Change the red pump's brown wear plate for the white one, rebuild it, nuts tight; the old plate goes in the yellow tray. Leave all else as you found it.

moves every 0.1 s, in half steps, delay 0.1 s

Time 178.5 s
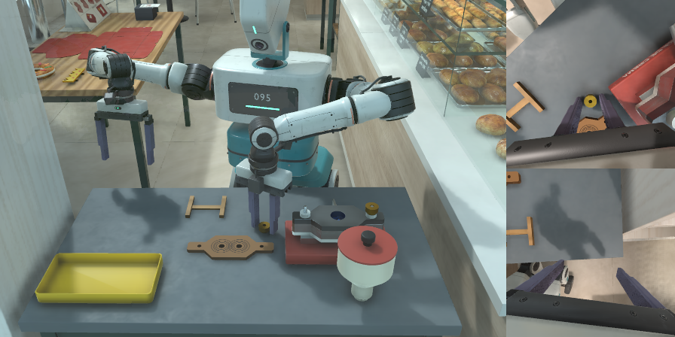C532 R402678554497599487403500523128e372631628 L498697499500600500585500448042e571615509

hold
L500500500500500500474
hold
hold
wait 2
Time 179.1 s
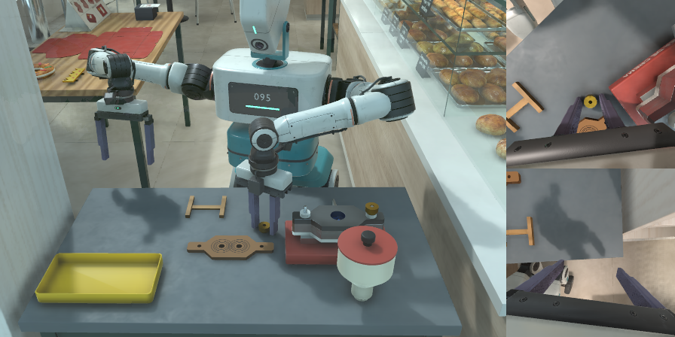C532 R402678554497599487403500523128e372631628 L498697499500600500585500448036e571615509

hold
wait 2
L500476500
L502448499500498500500
L510420492498492501500
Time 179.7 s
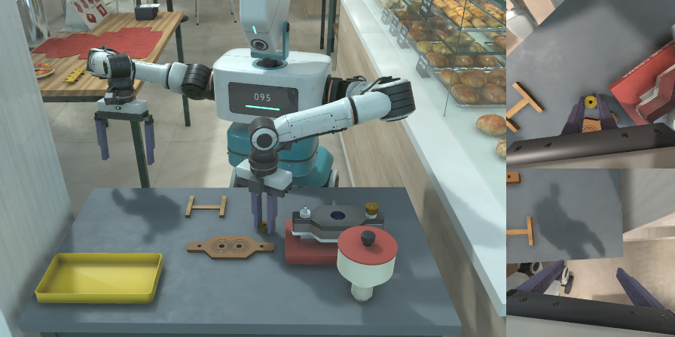C532 R402678554497599487403500523128e372631628 L498694499500600500585500448027e572613510

L522406485500486500500
L537404474500476500500e527462524
L550414464500468500500e534466525
L558422457500464500500
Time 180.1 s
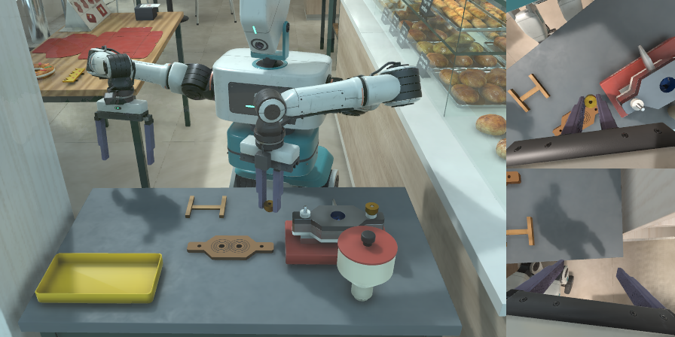C532 R402678554497599487403500523128e372631628 L503677495499600500590501457027e576608513

L560432456501464497500
L557450460501464497500
L550470464499466498500
L540494471500474500500
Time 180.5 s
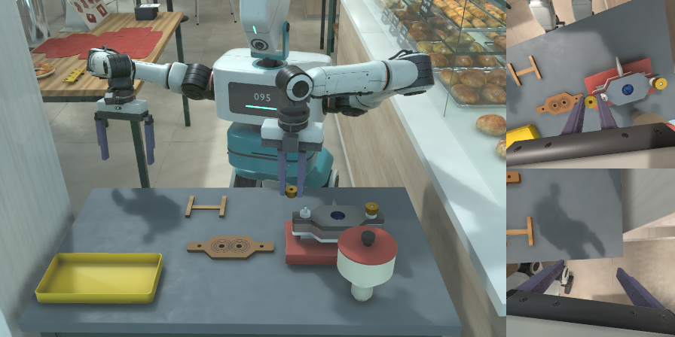C532 R402678554497599487403500523128e372631628 L515662486500600500599500483027e583604518

L527514481500484500500
L513520488499492498500
L503518497
L500510500
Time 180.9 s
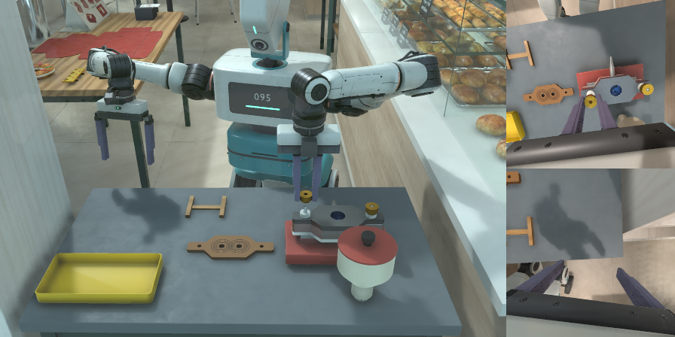C532 R402678554497599487403500523128e372631628 L522664482500600500600500497027e587605518

L500506500
hold
hold
hold
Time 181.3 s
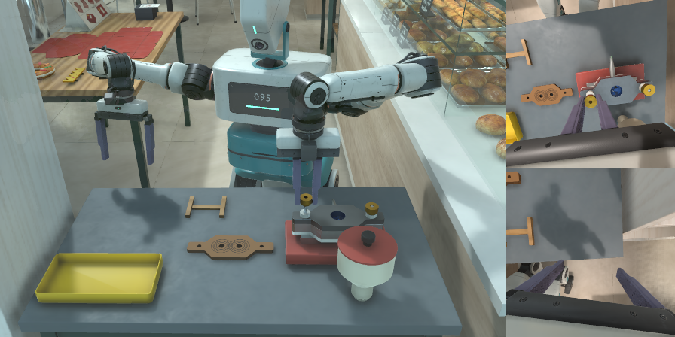C532 R402678554497599487403500523128e372631628 L522665482500600500600500497027e587606518

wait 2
L500506500
L500512500
L500518500
L500518500
L500516500
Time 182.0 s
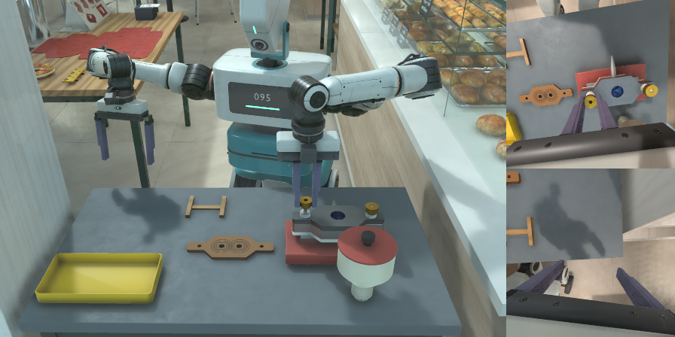C532 R402678554497599487403500523128e372631628 L521668482500600500600500497027e587607517

L500512500
hold
L500502500
hold
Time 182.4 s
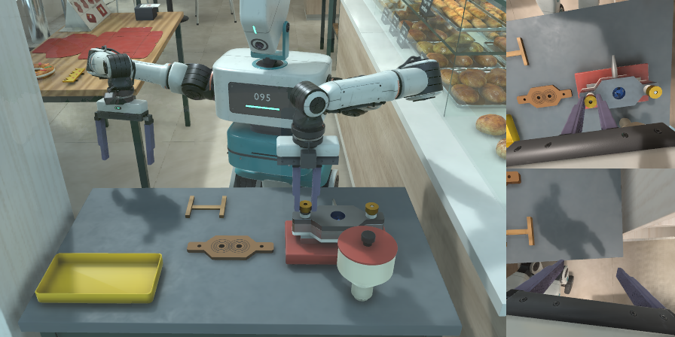C532 R402678554497599487403500523128e372631628 L521670482500600500600500497027e587607517

hold
L500502500500544500500e502504499
L500502500500590500500
L500502500500608500500
L500502500500608500500e506516493
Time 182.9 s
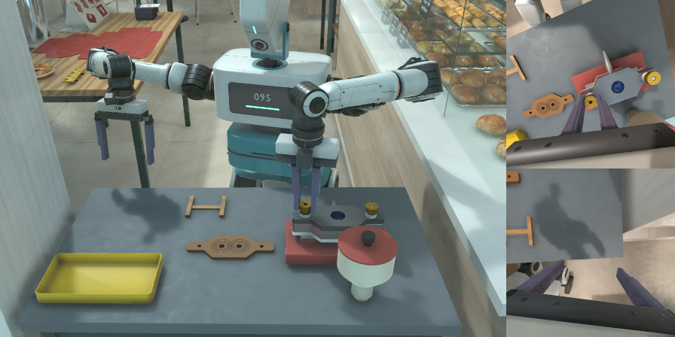C532 R402678554497599487403500523128e372631628 L521670482500600500594500466027e588609516

L500502500500608500500
L500502500500610500500
L500502500500610500500
L500502500500608500500e502512495
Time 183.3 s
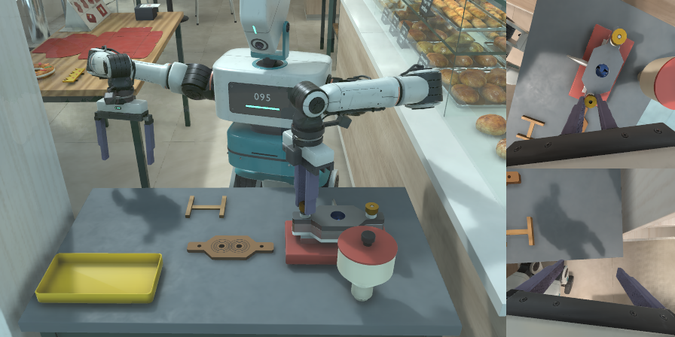C532 R402678554497599487403500523128e372631628 L521670482500600500539500408027e588612515

L500502500500608500500
L500502500500608500500
L500502500500608500500
L500502500500608500500e500512496
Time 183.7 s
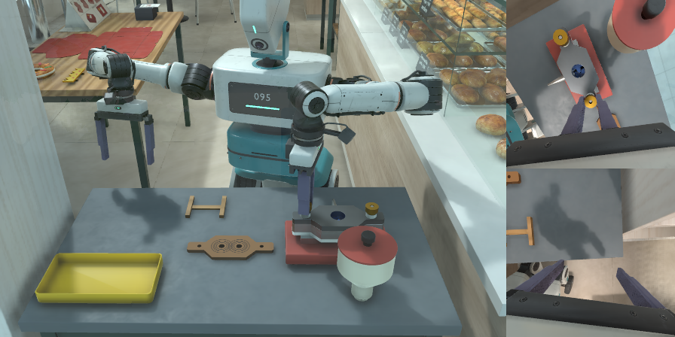C532 R402678554497599487403500523128e372631628 L521670482500600500460500408027e588615513

L500502500500608500500
L500502500500608500500
L500502500500610500500
L500502500500610500515e501510497
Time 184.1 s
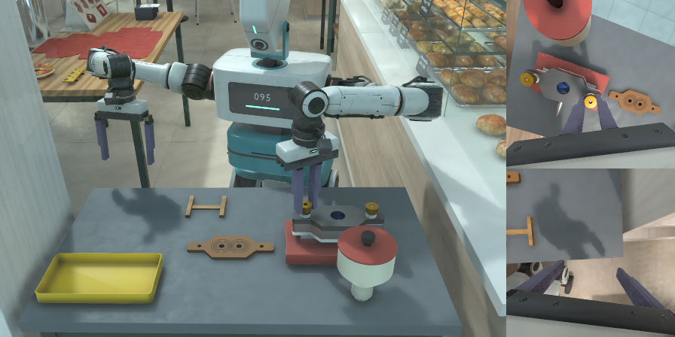C532 R402678554497599487403500523128e372631628 L521670482500600500406500466027e588618512

L500502500500608500500
L500502500500592500500
L500502500500516500500
L500502500500436500500e504490505
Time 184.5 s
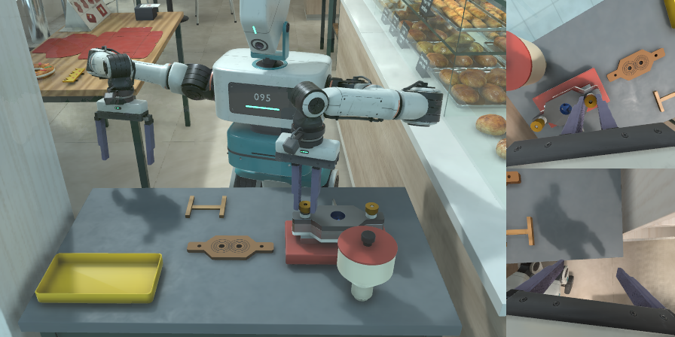C532 R402678554497599487403500523128e372631628 L521670482500600500409500541033e588621511

L500500500500396500500
L500500500500388500500
L500500500500388500500
L500500500500388500500e503484507
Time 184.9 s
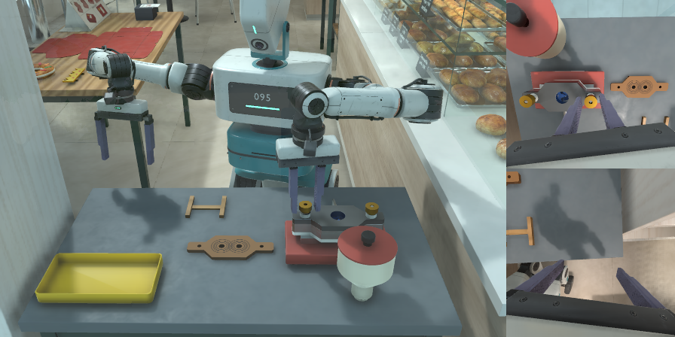C532 R402678554497599487403500523128e372631628 L521670482500600500402500479042e588619512

L500498500500388500500
L500498500500390500500
L500500500500390500500
L500500500498388501500e501484508
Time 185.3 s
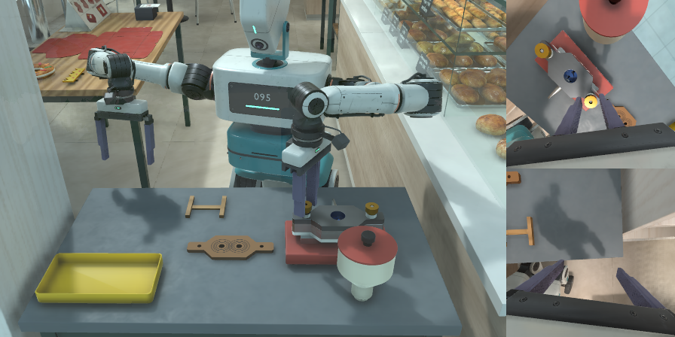C532 R402678554497599487403500523128e372631628 L521670482500600500450500413042e588616513

L500500500500388500500
L498500501501390502500
L500500500501390502500e501482508
L500500500500388500500
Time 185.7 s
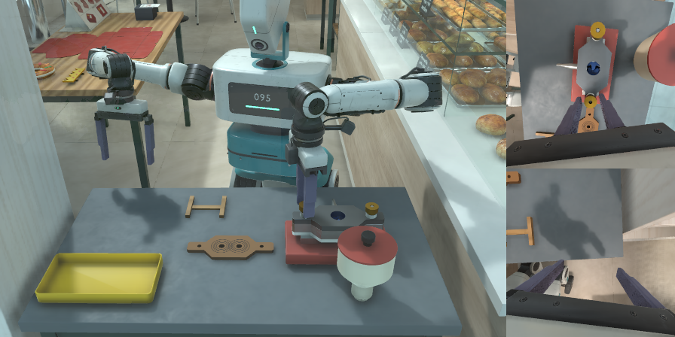C532 R402678554497599487403500523128e372631628 L521670482500600500531500405042e588613514

L500500500500388500500
L498500501500388500500
L500500500500388500500e496478510
L500500500500390500500
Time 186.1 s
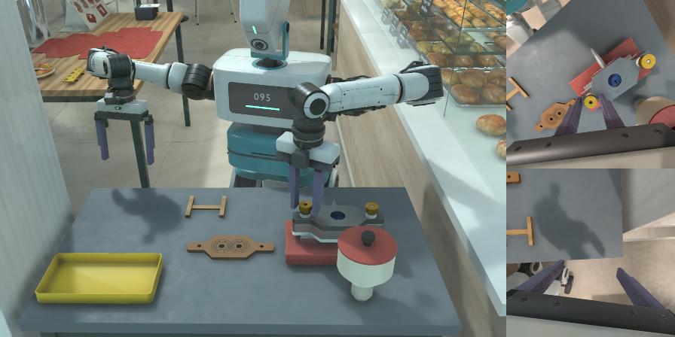C532 R402678554497599487403500523128e372631628 L521670482500600500591500459042e588610516

L500500500500390500500
L500500500500388500500
L500500500500388500500
L500500500500390500474e492476512
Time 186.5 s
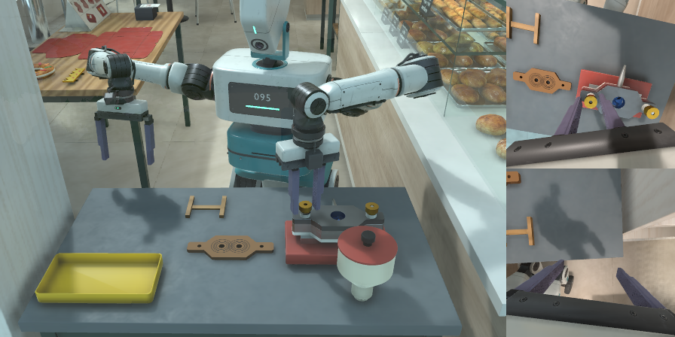C532 R402678554497599487403500523128e372631628 L521670482500600500587500550042e587604519

L500500500500390500500
L500498500500396500500
L500500500500434500500
hold
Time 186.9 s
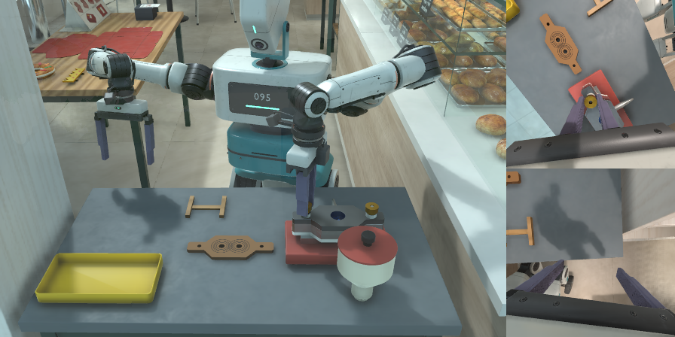C532 R402678554497599487403500523128e372631628 L521670482500600500533500594027e586601521

hold
hold
L500500500500500500500
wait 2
L500500500500546500500
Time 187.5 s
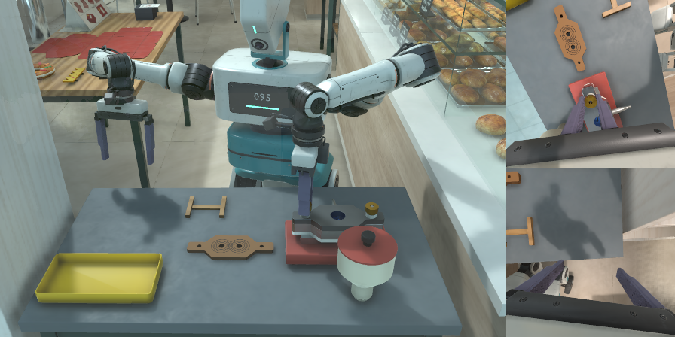C532 R402678554497599487403500523128e372631628 L521670482500600500524500597027e586600521

L500500500500592500500
L500500500500608500500e504518490
L500500500500610500500
L500500500500610500500
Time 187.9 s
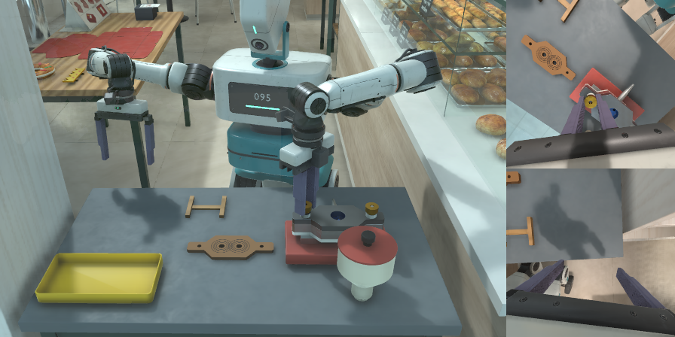C532 R402678554497599487403500523128e372631628 L521670482500600500577500564027e587603519

L500500500500610500500
L500500500500610500500e501514491
L500500500500610500500
L500500500500610500500
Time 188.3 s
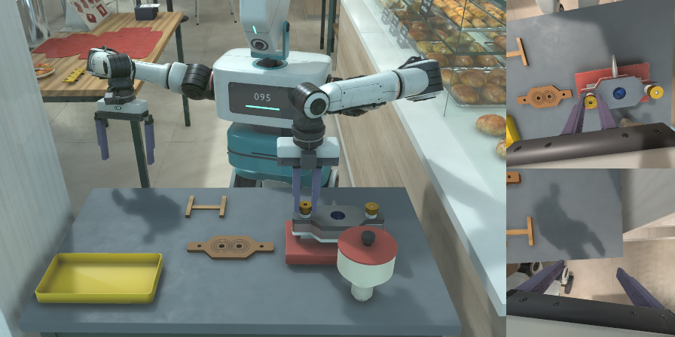C532 R402678554497599487403500523128e372631628 L521670482500600500599500486027e588607517

L500500500500610500500
L500500500498610501500
L498500501498610501500e500512494
L498500501500610500500
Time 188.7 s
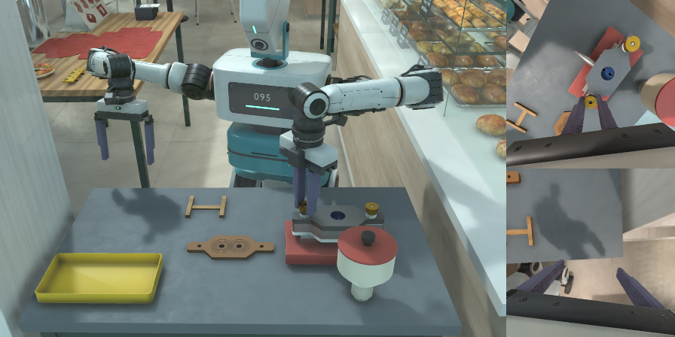C532 R402678554497599487403500523128e372631628 L521670482500600500548500413027e588612515

L498500501498610501500
L498500501498610501500
L498500501500612500500e500510496
L498500501500610500500
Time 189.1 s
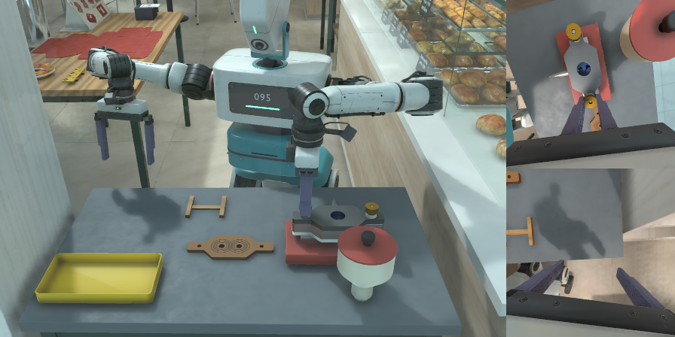C532 R402678554497599487403500523128e372631628 L521670482500600500478500402027e588615513

L498500501498610501500
L498500501498610501500
L498500501500610500500
L498500501500610500500e501508497
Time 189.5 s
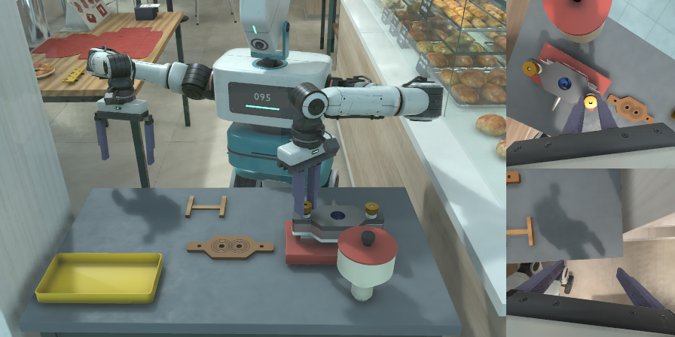C532 R402678554497599487403500523128e372631628 L521670482500600500414500450027e588618512

L498500501500610500515
L498500501500610500500
L498500501500596500500
L500500500500520500500
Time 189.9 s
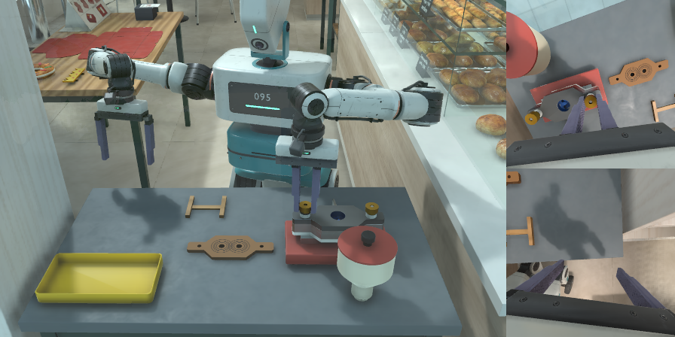C532 R402678554497599487403500523128e372631628 L521670482500600500404500528027e588620511

L500500500500436500500e502488506
L500500500500396500500
L500498500500388500500
L500500500501388502500
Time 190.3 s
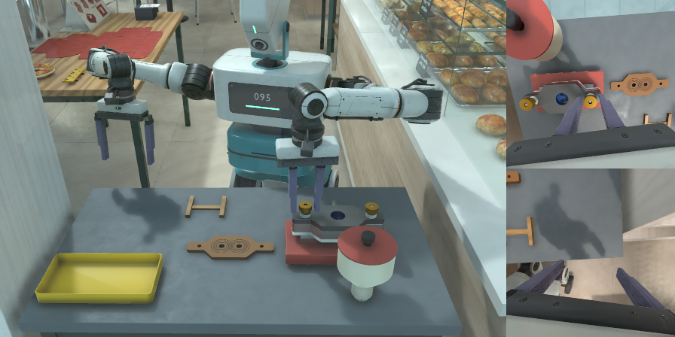C532 R402678554497599487403500523128e372631628 L521670482500600500403500474042e588619512

L500500500501388502500e503484507
L500500500500388500500
L500500500500388500500
L500500500500388500500
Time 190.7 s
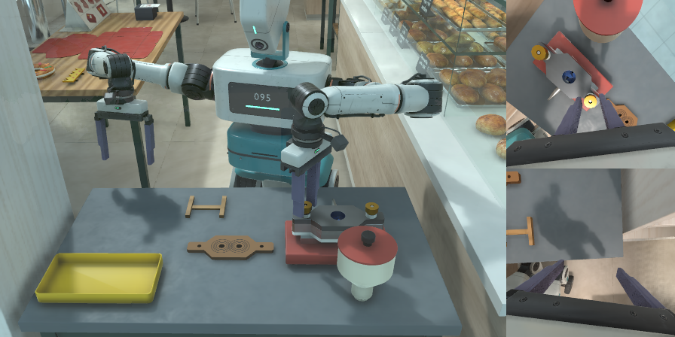C532 R402678554497599487403500523128e372631628 L521670482500600500446500416042e588616513

L500500500500390500500
L500500500500390500500e499482507
L500500500500388500500
L500500500500388500500
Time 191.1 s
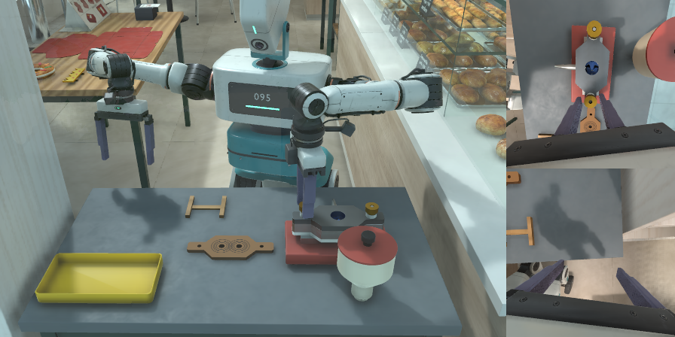C532 R402678554497599487403500523128e372631628 L521670482500600500526500404042e588614514

L500500500500390500500e499482509
L500500500500390500500
L498498501500388500500
L500500500500388500500
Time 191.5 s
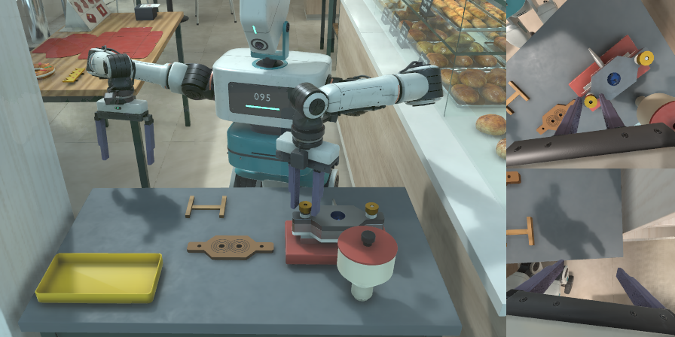C532 R402678554497599487403500523128e372631628 L521670482500600500589500455042e588610516

L500500500500388500500e498478512
L500500500500388500500
L500498500500390500500
L500500500500390500500
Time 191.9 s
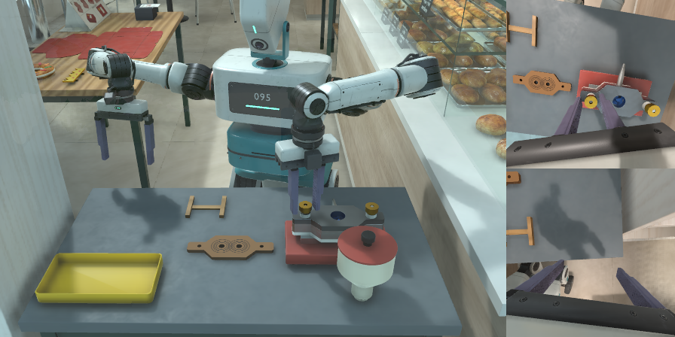C532 R402678554497599487403500523128e372631628 L521670482500600500589500546042e587605518

L500500500500388500474e494478513
L500500500500388500500
L501500502500396500500
L500500500500436500500
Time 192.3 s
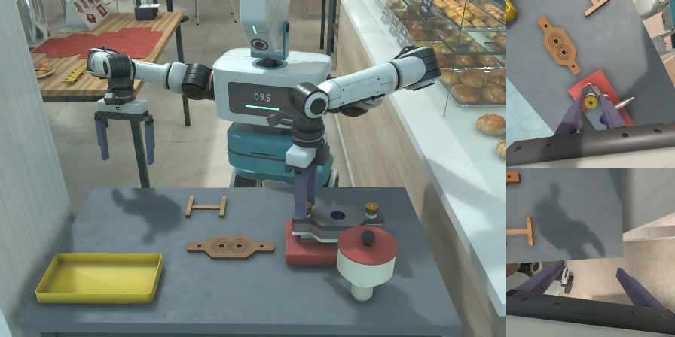C532 R402678554497599487403500523128e372631628 L521670482500600500536500593042e586602520

L500500500500478500500
hold
hold
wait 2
L500500500500546500500
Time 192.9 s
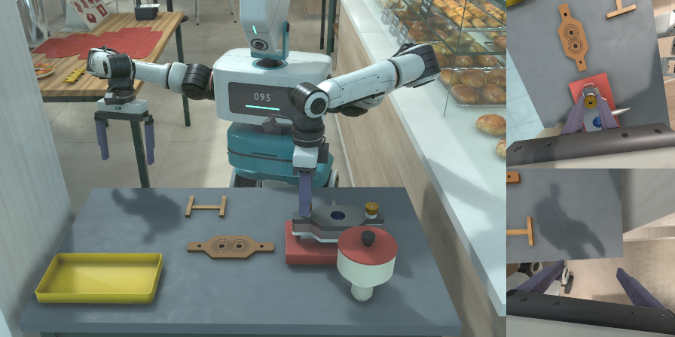C532 R402678554497599487403500523128e372631628 L521670482500600500518500598028e586600521

L500500500500592500500
L500500500500610500500e504518490
L500500500500612500500
L500500500500612500500
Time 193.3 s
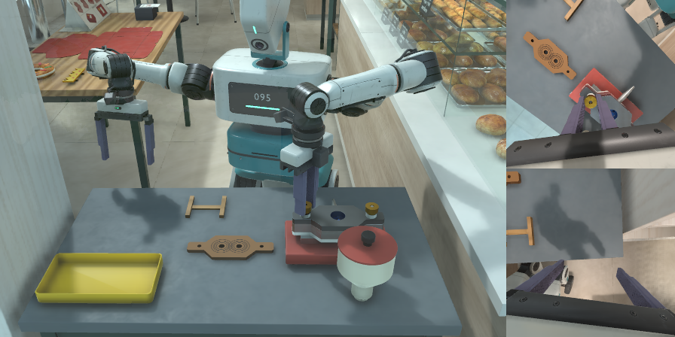C532 R402678554497599487403500523128e372631628 L521670482500600500574500567027e587603519

L500500500500610500500
L500500500500610500500e503516490
L500500500500612500500
L499500498500612500500
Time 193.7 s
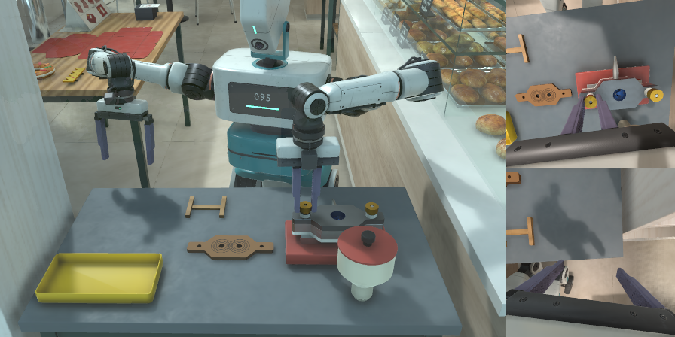C532 R402678554497599487403500523128e372631628 L521670482500600500600500491027e588608517

L499500498500612500500
L499500498498612501500e502512495
L497500499498612501500
L497500499498610501500
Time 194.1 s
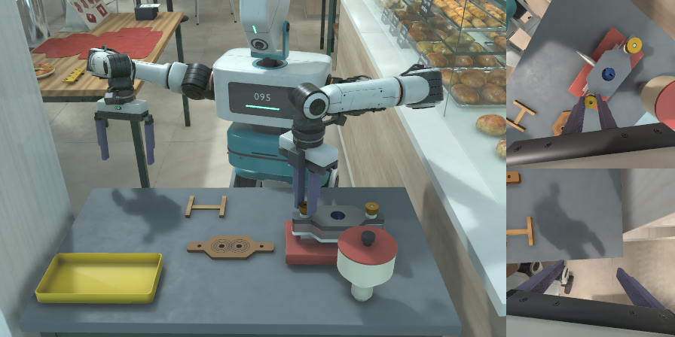C532 R402678554497599487403500523128e372631628 L522670482500600500559500420027e588611515

L498500501498610501500
L498500501498612501500e500512496
L498500501498612501500
L498500501498612501500
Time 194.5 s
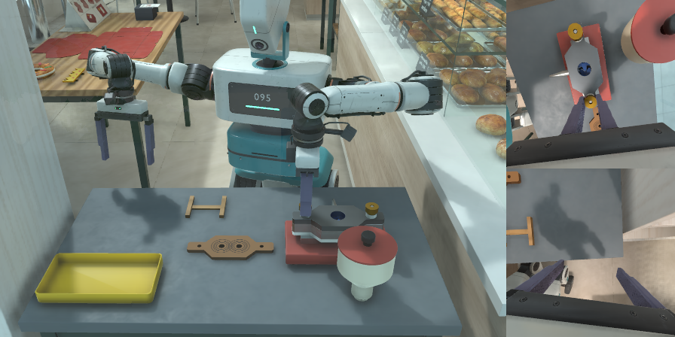C532 R402678554497599487403500523128e372631628 L522670482500600500481500402027e588615513

L498500501500612500500
L498500501500612500500e500510496
L498500501501612502500
L498500501500612500500
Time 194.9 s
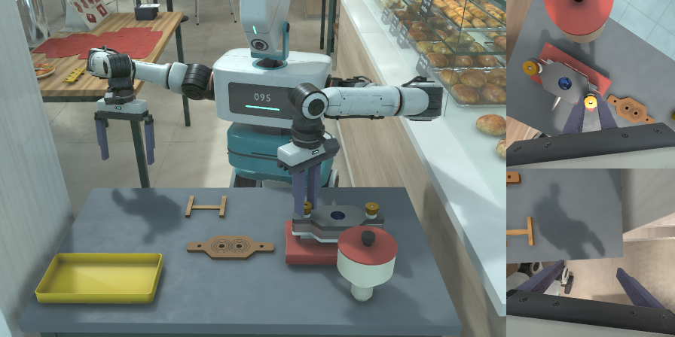C532 R402678554497599487403500523128e372631628 L521671482500600500414500449027e588618512

L498500501500612500515
L499500503501612502500e501510497
L499500503500596500500
L500500500500518500500
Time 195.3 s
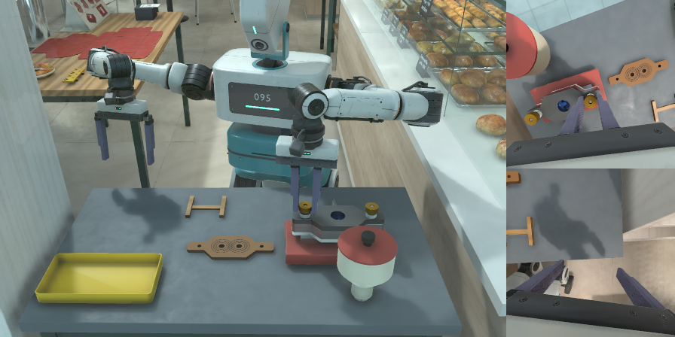C532 R402678554497599487403500523128e372631628 L521671482500600500404500529041e588621511

L500502500500436500500
L500500500500396500500e502486506
L500500500500388500500
L500500500501388502500
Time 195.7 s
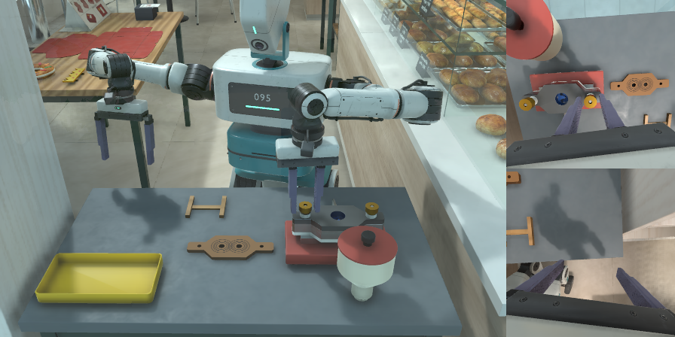C532 R402678554497599487403500523128e372631628 L521671482500600500404500474042e588619512

L500502500501388502500
L502500499500388500500e500482506
L500498500500388500500
L500498500500390500500
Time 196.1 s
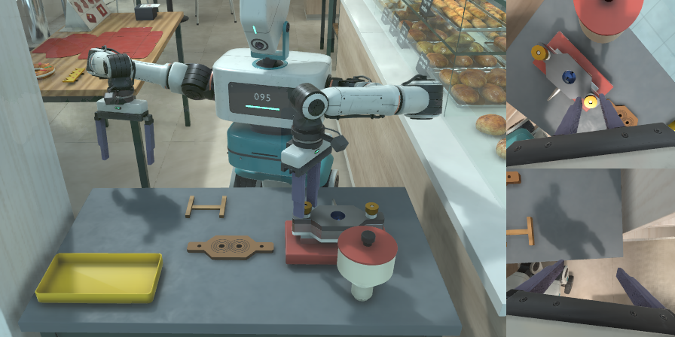C532 R402678554497599487403500523128e372631628 L521671482500600500446500416042e588617513

L500500500500390500500
L500502500500388500500e501484508
L498500501501388502500
L500498500500390500500
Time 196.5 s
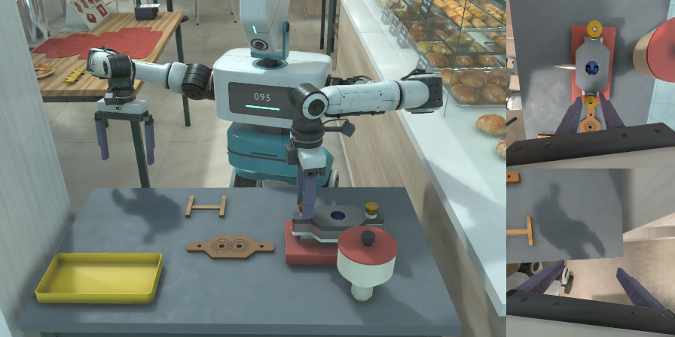C532 R402678554497599487403500523128e372631628 L521671482500600500527500404042e588614514

L500500500500390500500
L500500500500388500500e499480509
L500500500500388500500
L500500500500388500500
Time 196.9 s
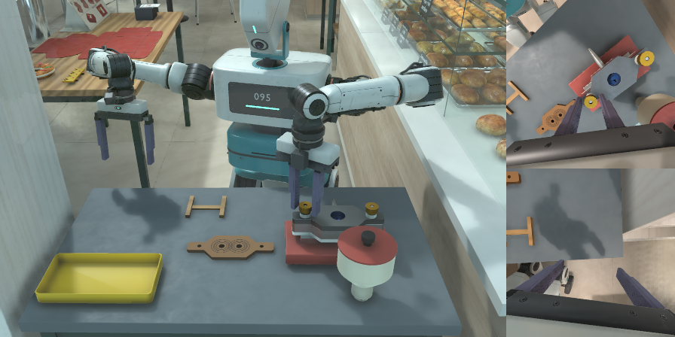C532 R402678554497599487403500523128e372631628 L521671482500600500589500455042e588611515

L500500500500388500500e496480510
L500500500500390500500
L500498500500390500500
L500500500500388500500
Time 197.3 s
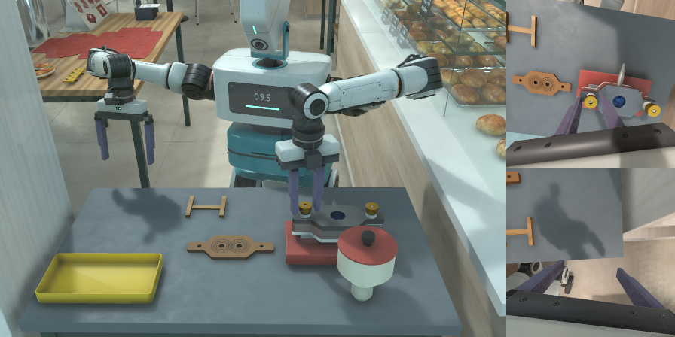C532 R402678554497599487403500523128e372631628 L521671482500600500593500536042e587606517

L500500500500388500474e493476514
L500500500500390500500
L500500500500396500500
L500500500500434500500
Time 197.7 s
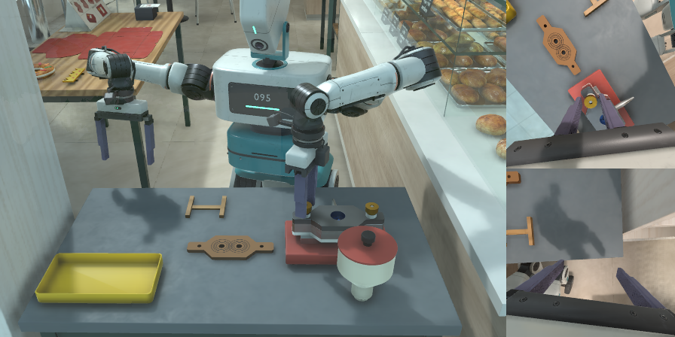C532 R402678554497599487403500523128e372631628 L521671482500600500536500593031e586602520

hold
hold
hold
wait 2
L500500500500546500500
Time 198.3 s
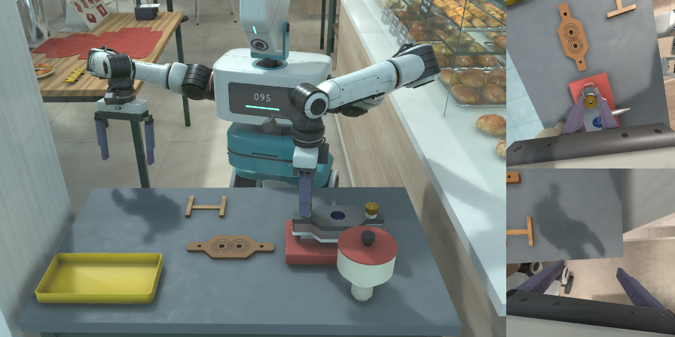C532 R402678554497599487403500523128e372631628 L521671482500600500518500598028e586600521

L500500500500592500500
L500500500500610500500
L500500500500612500500e504518490
L500500500500612500500
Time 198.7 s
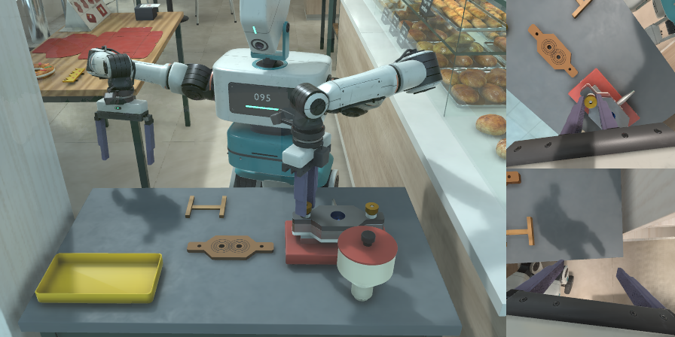C532 R402678554497599487403500523128e372631628 L521671482500600500566500575028e587604519

L500500500500610500500
L500500500500610500500
L500500500500612500500e503514492
L500500500500612500500
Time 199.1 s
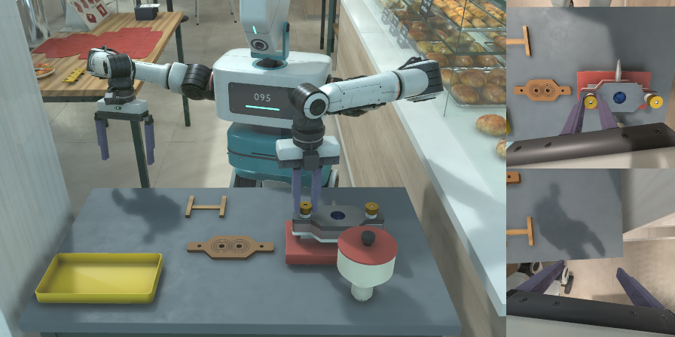C532 R402678554497599487403500523128e372631628 L521671482500600500600500501028e588608517

L500500500500612500500
L500500500500612500500
L498500501500612500500
L498500501500612500500e500510496
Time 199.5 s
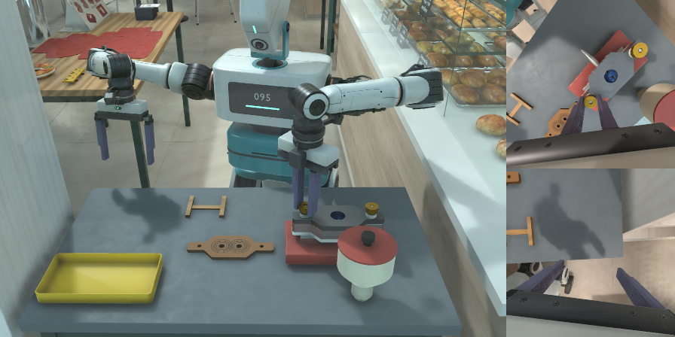C532 R402678554497599487403500523128e372631628 L521671482500600500568500426028e588612515

L498500501498610501500
L498500501498610501500
L498500501500612500500
L498500501500612500500
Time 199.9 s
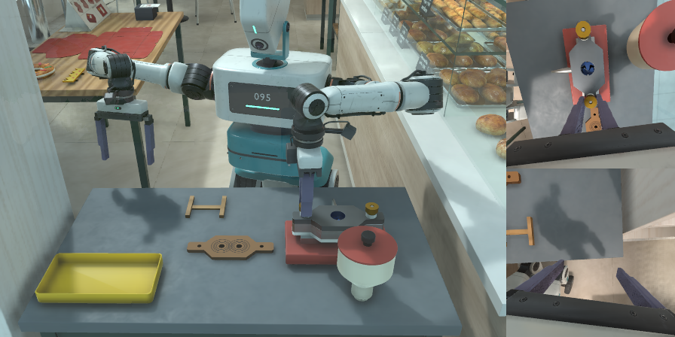C532 R402678554497599487403500523128e372631628 L521671482500600500481500402028e589616513

L498500501500612500500e500512496
L498500501500612500500
L498500501500612500500
L498500501500612500500e498510496
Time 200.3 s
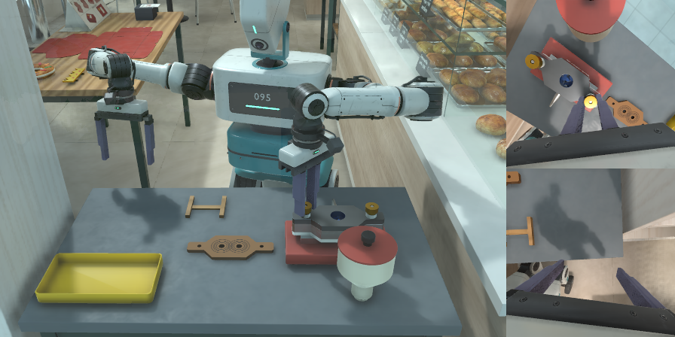C532 R402678554497599487403500523128e372631628 L521671482500600500414500449028e588619512

L498500501500612500514
L498500501500612500500
L498500501500596500500
L500500500500518500500e500498500
